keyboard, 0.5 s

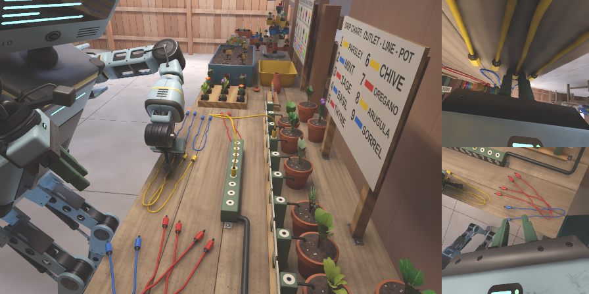R -244 305 409, 41 89 20, 46 -1 -89, 27. L -159 552 904, 9 71 70, -99 1 13, 14. Base. Camera 1370, 1 50 86, 100 -2 0

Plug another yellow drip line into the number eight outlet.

L> d15 r53 s31 k9 q8 l16 x14
